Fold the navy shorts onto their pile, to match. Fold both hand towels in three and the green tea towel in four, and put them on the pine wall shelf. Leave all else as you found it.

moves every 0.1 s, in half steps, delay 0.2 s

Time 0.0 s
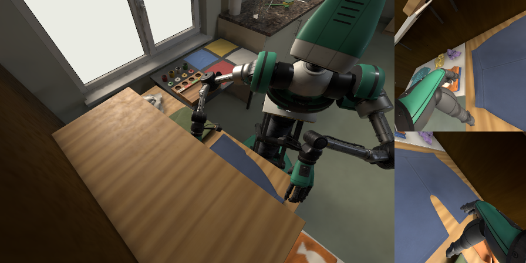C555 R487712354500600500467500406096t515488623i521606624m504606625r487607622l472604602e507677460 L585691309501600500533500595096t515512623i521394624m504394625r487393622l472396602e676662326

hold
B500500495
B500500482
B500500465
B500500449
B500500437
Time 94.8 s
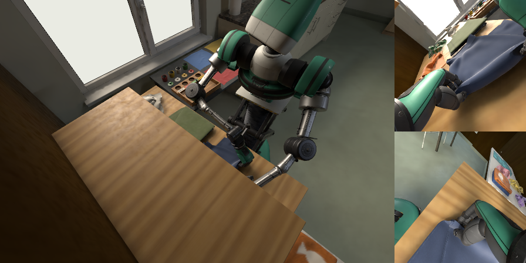C555 R551736359491599508571512430004t515530623i521549625m504549627r487550623l473549609e487677438 L515736324491599509567512427000t522456621i523438625m502444626r488447622l472445610e600675343

Lt498465479i492522491m503515493
Ll500501500
hold
hold
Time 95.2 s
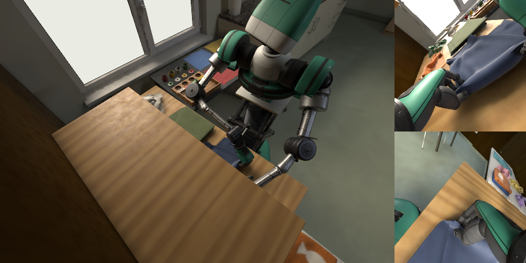C555 R551736359491599508571512430004t515531623i521549625m504549627r487550623l473549609e487677438 L515736324491599509567512427000t526456621i528438625m507446626r488448622l473446610e600675343

Li492524490r500501500
hold
R497498501501498498500 L502500501
R497488503499496497500 L504492501499498497500t495464478
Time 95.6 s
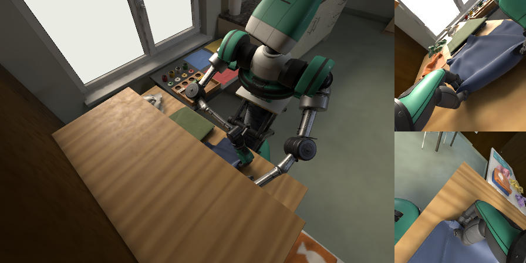C555 R551736359491599508571512430004t515531623i521549625m504549627r487550623l473549609e487677438 L515736324491599509567512427000t527457622i530439625m508446626r488448622l473447610e600675343

R493476506497496497500 L504478501498494495500
R492464510498494495500 L504466501496492494500
R490456515496490494500 L503456503494490493500m496515492
R489454519496486494500 L505454504496488494500
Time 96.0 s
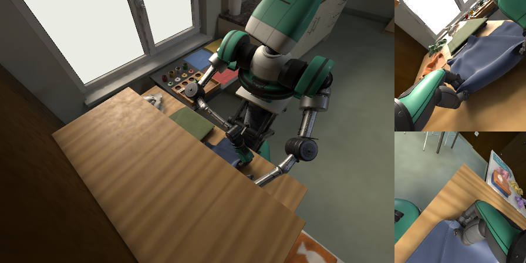C555 R551733360493600507572510432004t515531623i521549625m504549626r487549623l473549609e485676440 L515733324494599508569510428000t527457622i531439625m509445626r488449622l473447610e603674342

R487456523496484494500 L509454505496484494500l500501500
R485458529498480495500 L511456504497480497500t496463477i489523490m504514492r500501500
R484460532498478495500 L514460507497480497500i489524490r500501500l500502500
R481462533498478495500 L515460510498480495500
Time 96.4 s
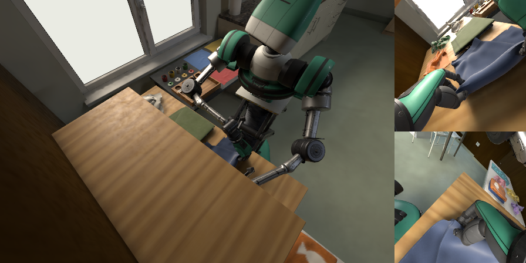C555 R549724364496600503579505439004t516531623i522549625m504549626r487549622l473549609e480673444 L516724324497600503576504435000t526457622i531439625m501448626r488449622l473447610e610673339

R479462533498478495500 L515460512498480495500i492527488m504513493
R479462533497478497500 L513460511497478497500t498468479i503530488m503510495
R479464533498478499500 L512462513498478499500t497470480
R478462530499478502500 L514462514497478501500
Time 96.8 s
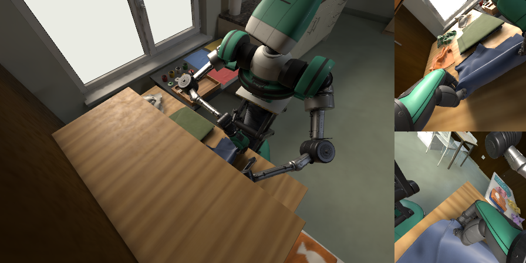C555 R544715371500600500589500454004t516531624i522550625m504549627r487549622l473549609e475669450 L520715327500600501586501449000t525450620i517436626m502453623r488451622l473449610e617672337

R479462528500478504500i496473485 L513462516499478504500e539486493
R479462528499478504500 L513462516499478504500
R478464530499478504500 L513462518499478502500r500501500
R475464531499478504500 L513464518499478502500
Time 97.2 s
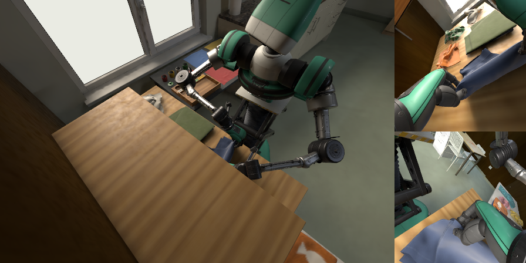C555 R540707377498600498595501468004t517531624i521550626m504549626r487549622l473549609e472665453 L522708329498600499593502463000t526451620i518436626m502453624r488451622l473449610e625669336

R474464529499478504500 L512464519499478504500
R474464529499478504500e486474514 L514464520499478504500
R474464529499478504500 L513464522499478504500
R474466531499478504500 L513464522499478502500
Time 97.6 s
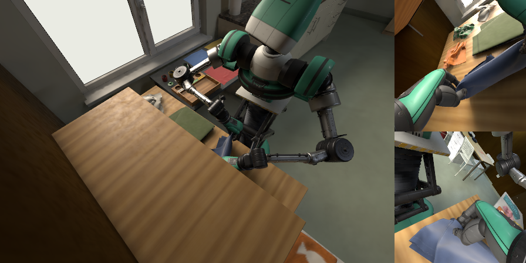C555 R535701382496600496598503481003t517531624i521550626m504549626r487548622l473549609e469661457 L524701333496600497597503476000t526451620i518436626m502453624r488451622l473449610e631667336

R475470527499480504500 L511468521497480501500
R478472524499484502500 L508472518497484501500
R483478517501488503500 L507478515499488502500
R487486512501490503500 L505484510499490502500
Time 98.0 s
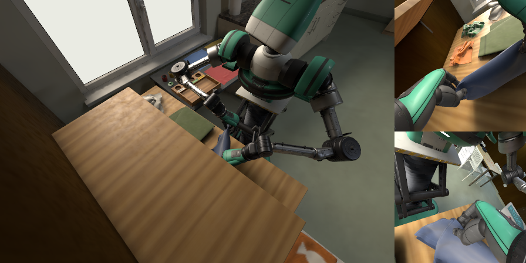C555 R530694388495600494600505495003t518531624i521550626m504548626r487548622l473549609e467658460 L527695337495600495599504490000t526451620i518436626m502453623r488451622l473449610e635666336

R493492506 L504492506
hold
hold
hold
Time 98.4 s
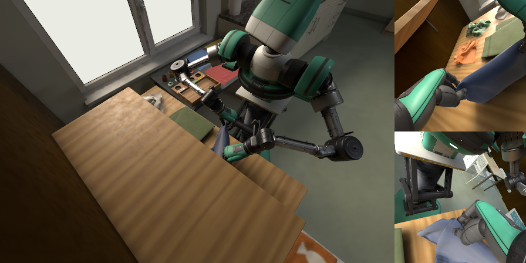C555 R528692390494600494600506501003t518531624i521550626m504548626r487548622l473549609e467657461 L527692339494600494600505496000t526451620i518436626m502453623r488451622l473449610e636665336

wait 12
R497490503499498502500 L500490504499496502500
R491478507499494504500 L501478509499494504500
R482466513498488506500 L501464513499490504500
R475456516498486506500 L502454518498486506500
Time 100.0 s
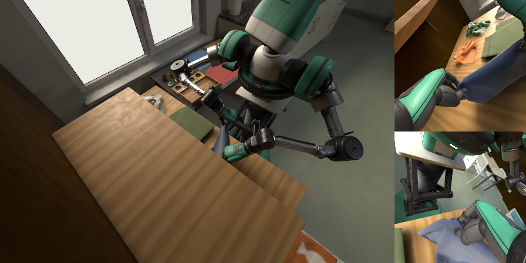C555 R527691390494600494600506502003t518531624i521550626m504548626r487548622l473549609e467656461 L527691339494600494600506497000t526451620i518436626m502453623r488451622l473449610e636665336

R468448518495482507500 L501446526497482507500
R463444520495480507500 L498442529495480507500
R457446523496480509500t503543477 L495442530495478507500
R455450524496480509500 L491448529495478507500
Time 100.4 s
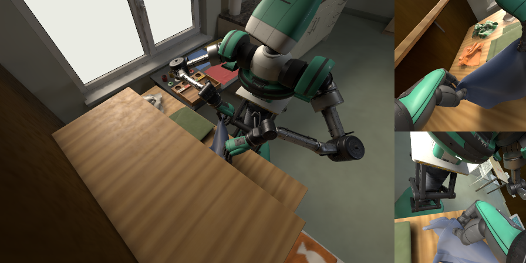C555 R522682393491599490599511512003t519532624i521550626m504548626r487548622l473549609e465651463 L527682343490599491599510507000t526451620i518435626m502453623r488451622l473449610e634663335

R453456523496478509500e494472517 L487456529497478507500
R451462522497478507500e493474519 L483462528496480509500
R449470522496482509500e494478521 L479468528496482509500
R449476523496484511500e497484525 L477474528496482509500
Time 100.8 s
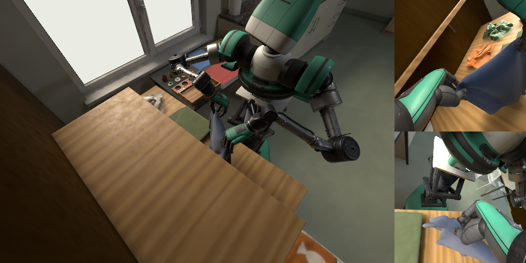C555 R512672397487598486595517526002t519532624i521550626m504548626r487548622l473549609e464646466 L525672349487598487596516522000t526451620i518435626m502453623r488451622l473449610e627663333

R444476524496484511500e498484527 L472476530496484511500
R441478525498484512500 L468478533494484511500
R439482526498484512500 L464482538494484511500
R437480526495484513500e499478536 L460480538496484511500i502530487
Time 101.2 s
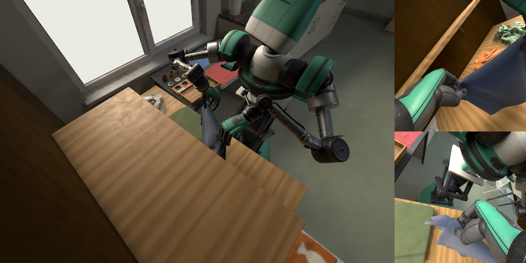C555 R501667402482597481590524537002t520532624i521550626m504548626r487548622l473549609e463643472 L520667354481597482592524532000t526450620i518435626m502453623r488451622l473449610e616663334

R433484524495484513500e500470540 L459484540496484511500
R433486524496484511500e502472541 L459484540496484511500
R433488524498484512500e503476537 L459488542496484511500
R433488524496484511500e505480538 L457488541496484511500
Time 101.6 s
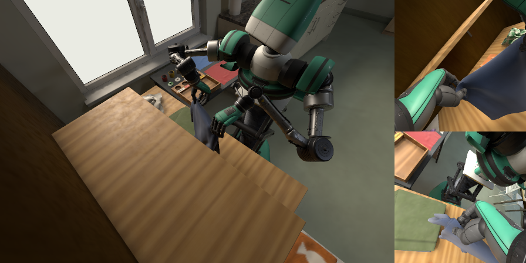C555 R487663407477594476583532546002t520532624i521550626m504548626r487548622l473549609e463638480 L511663362477594476585531541000t526450620i519435626m502453624r488451622l473449610e601663336

R435492520496484511500 L459494542495484513500
R433496520496486511500 L459494542495484513500
R432498517496488511500 L457498540496486511500
R431498519498490512500 L454498538496490511500e446488529
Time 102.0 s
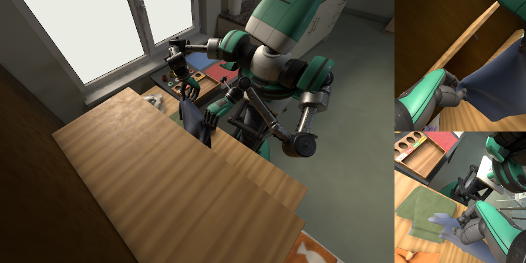C555 R473661411473592470574540554002t521532624i521550626m504547626r488548622l473549609e464636487 L502661370472591470577540550000t526450620i519435626m502453624r488451622l473449610e588662342

R431498519498492512500 L449500534496492509500
R429500518496492511500 L445500533496492509500
R428500516496492511500 L441502531498492510500
R427500513496490511500 L439500526498492512500
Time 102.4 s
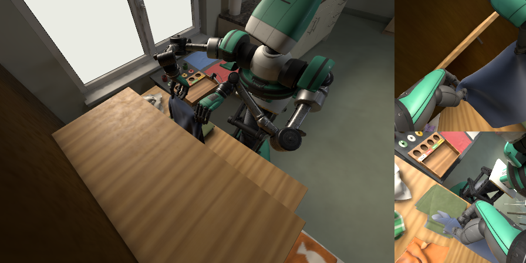C555 R459661415468589466567546558002t521532623i521550626m504547626r488547622l473549609e465636491 L492661377469589466571546554000t526450620i519435626m502453624r488451622l473449610e577660348

R428500509496490511500 L439500520496492511500e459476530
R433502503496492511500 L441500514496490511500e462462522
R438502494496494511500 L447502506496492511500e468458516
R445504486496494509500 L452504497498494510500e477462511
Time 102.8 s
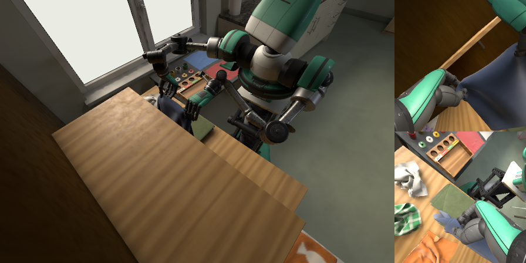C555 R443662417465585461560552561002t521532623i521550626m504547626r488547622l473549609e466636493 L479662381465585461564552557000t526450620i519435626m502453624r488451622l473449610e568656355

R452508480497496507500 L456510486499496508500e486464503
R460514476498498506500 L461514479498498506500e491468501
R470514478 L470514478e496476499
R479512482 L479510482e499484497
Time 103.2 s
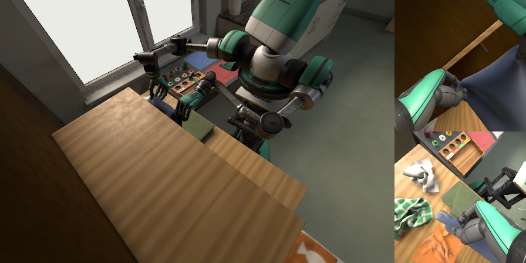C555 R432663414462583459555556562001t521532623i521550626m504547626r488547622l473549609e465637489 L469663380462583458558556559000t526450620i519435626m502453624r488451622l473449610e564649357

L489506489e501492498
R497502497497500501500
R502498501
R502498501499500502500
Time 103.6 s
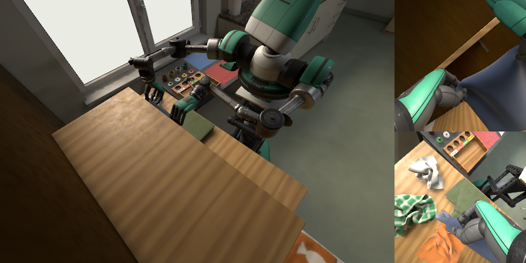C555 R428666411461582458554557562001t521532623i521550626m504547626r488547622l473549609e464637486 L465666377461582458558557558000t526450620i519435626m502453624r488451622l473449610e564647356

R502498501
hold
hold
hold
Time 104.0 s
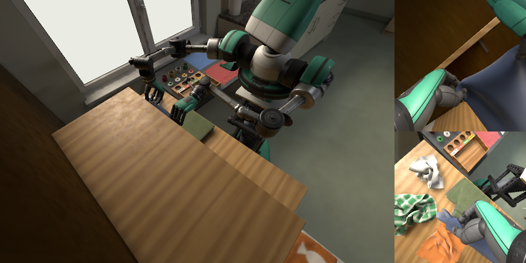C555 R428666411461582458554557562001t521532623i521550626m504547626r488547622l473549609e464637487 L465666377461582458558557558000t526450620i519435626m502453624r488451622l473449610e564647356

hold
R502496501 L504496501
hold
L502496501
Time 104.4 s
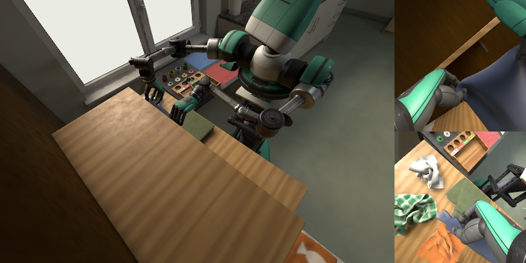C555 R428666411461582458554557562001t521532623i521550626m504547626r488547622l473549609e464637487 L465666377461582458558557558000t526450620i519435626m502453624r488451622l473449610e564647356

R502498501
hold
hold
hold
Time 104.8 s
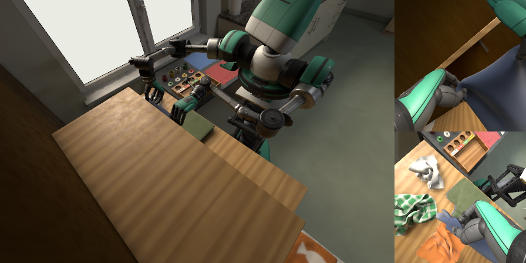C555 R428665411461582458554557562001t521532623i521550626m504547626r488547622l473549609e464637487 L465665377461582458558557558000t526450620i519435626m502453624r488451622l473449610e564647356

hold
hold
hold
hold
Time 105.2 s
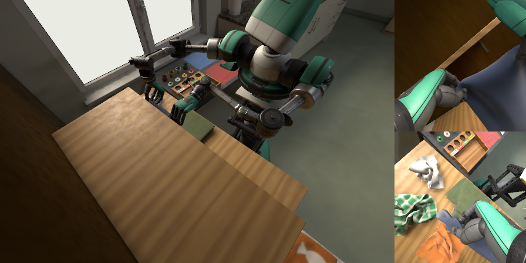C555 R428665411461582458554557562001t521532623i521550626m504547626r488547622l473549609e464637487 L465665377461582458558557558000t526450620i519435626m502453624r488451622l473449610e564647356

hold
hold
hold
hold
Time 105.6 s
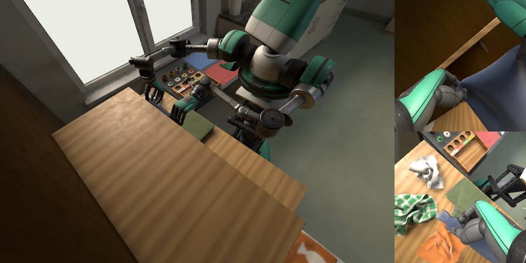C555 R428665411461582458554557562001t521532623i521550626m504547626r488547622l473549609e464637487 L465665377461582458558557558000t526450620i519435626m502453624r488451622l473449610e564647356

hold
hold
hold
hold
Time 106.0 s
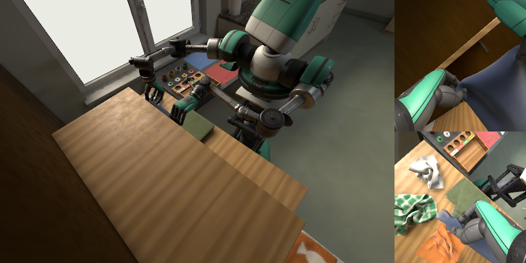C555 R428665411461582458554557562001t521532623i521550626m504547626r488547622l473549609e464637487 L465665377461582458558557558000t526450620i519435626m502453624r488451622l473449610e564647356

hold
hold
hold
hold
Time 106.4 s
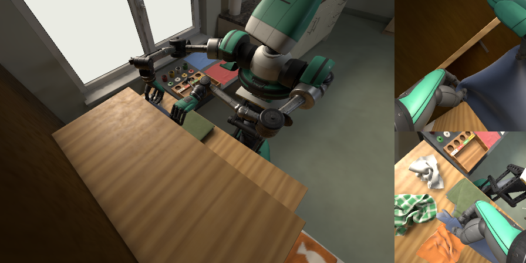C555 R428665411461582458554557562001t521532623i521550626m504547626r488547622l473549609e464637487 L465665377461582458558557558000t526450620i519435626m502453624r488451622l473449610e564647356

hold
hold
hold
hold
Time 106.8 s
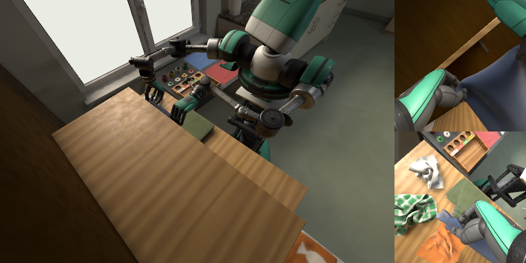C555 R428665411461582458554557562001t521532623i521550626m504547626r488547622l473549609e464637487 L465665377461582458558557558000t526450620i519435626m502453624r488451622l473449610e564647356

hold
hold
hold
hold
hold
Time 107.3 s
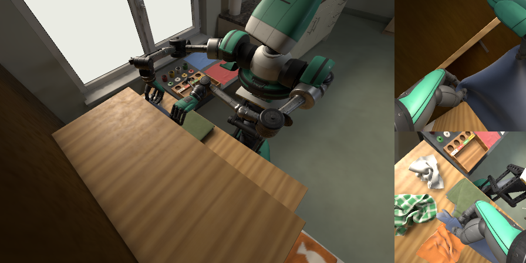C555 R428665411461582458554557562001t521532623i521550626m504547626r488547622l473549609e464637487 L465665377461582458558557558000t526450620i519435626m502453624r488451622l473449610e564647356

hold
R505504504 L503504503
R508510507 L507510509
R512518513 L512518513
R515524518498500499500 L515524516499500502500
